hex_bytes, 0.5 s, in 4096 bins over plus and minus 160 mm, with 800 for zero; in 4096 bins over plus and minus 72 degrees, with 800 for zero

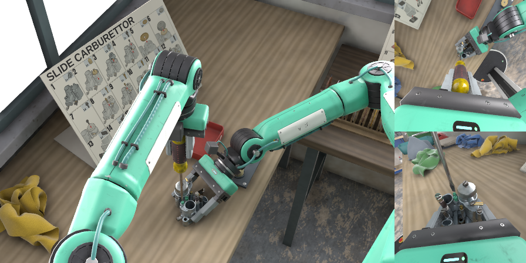R -33 1033 647, -72 47 -51, -58 1 82, 75. L -42 800 635, -1 100 -3, 98 0 -20, 31. Base. Camera 1053, -1 76 65, 100 1 0

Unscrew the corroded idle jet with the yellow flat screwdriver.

80080080080080080067D7FD7FF7FD82A801E45FFF800800800
